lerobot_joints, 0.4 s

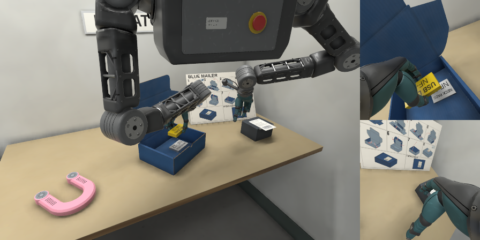R joints -7 63 -58 139 -5 -90 120, 234 -245 155, -6 14 -99, 69 -71 -14, 96, tips 15 -12 123, 24 106 124, 6 106 125, -10 41 66. L joints -15 9 -55 111 -46 -100 93, 259 45 120, 0 2 -100, -73 -69 -1, 40, tips 15 -15 124, 21 -70 126, 4 -70 125, -13 -70 122. Torso joints 534. Base. Camera -581 264 577, 87 -24 -43, -27 -96 0
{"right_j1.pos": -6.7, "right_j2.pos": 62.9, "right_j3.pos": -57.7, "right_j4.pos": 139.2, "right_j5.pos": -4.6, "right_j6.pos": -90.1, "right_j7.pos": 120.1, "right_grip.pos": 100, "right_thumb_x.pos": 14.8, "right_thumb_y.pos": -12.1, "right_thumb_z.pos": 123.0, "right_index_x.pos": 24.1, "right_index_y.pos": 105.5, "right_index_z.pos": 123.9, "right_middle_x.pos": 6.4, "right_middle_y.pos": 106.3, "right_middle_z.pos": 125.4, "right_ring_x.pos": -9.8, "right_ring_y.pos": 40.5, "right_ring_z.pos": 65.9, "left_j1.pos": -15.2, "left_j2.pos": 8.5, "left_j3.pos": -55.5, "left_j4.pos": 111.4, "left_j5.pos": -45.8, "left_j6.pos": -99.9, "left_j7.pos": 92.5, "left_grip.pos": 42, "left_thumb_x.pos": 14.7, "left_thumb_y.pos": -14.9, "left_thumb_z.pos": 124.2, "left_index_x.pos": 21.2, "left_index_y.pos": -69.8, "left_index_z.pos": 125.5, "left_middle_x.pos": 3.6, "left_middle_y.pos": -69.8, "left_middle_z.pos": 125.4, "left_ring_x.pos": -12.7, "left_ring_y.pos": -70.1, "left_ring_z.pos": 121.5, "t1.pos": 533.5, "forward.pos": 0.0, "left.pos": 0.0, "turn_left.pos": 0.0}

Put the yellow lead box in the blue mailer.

{"right_j1.pos": -6.7, "right_j2.pos": 63.0, "right_j3.pos": -57.7, "right_j4.pos": 139.1, "right_j5.pos": -4.5, "right_j6.pos": -90.0, "right_j7.pos": 120.1, "right_grip.pos": 100, "right_thumb_x.pos": 14.9, "right_thumb_y.pos": -12.2, "right_thumb_z.pos": 123.3, "right_index_x.pos": 24.0, "right_index_y.pos": 105.2, "right_index_z.pos": 124.4, "right_middle_x.pos": 6.3, "right_middle_y.pos": 106.4, "right_middle_z.pos": 125.5, "right_ring_x.pos": -9.8, "right_ring_y.pos": 40.5, "right_ring_z.pos": 66.0, "left_j1.pos": -11.0, "left_j2.pos": 6.1, "left_j3.pos": -54.4, "left_j4.pos": 97.1, "left_j5.pos": -42.7, "left_j6.pos": -89.8, "left_j7.pos": 96.4, "left_grip.pos": 26, "left_thumb_x.pos": 15.4, "left_thumb_y.pos": -27.9, "left_thumb_z.pos": 122.3, "left_index_x.pos": 20.8, "left_index_y.pos": -61.9, "left_index_z.pos": 123.7, "left_middle_x.pos": 3.7, "left_middle_y.pos": -65.5, "left_middle_z.pos": 124.3, "left_ring_x.pos": -12.6, "left_ring_y.pos": -68.8, "left_ring_z.pos": 120.9, "t1.pos": 533.6, "forward.pos": 0.1, "left.pos": -0.2, "turn_left.pos": 0.0}
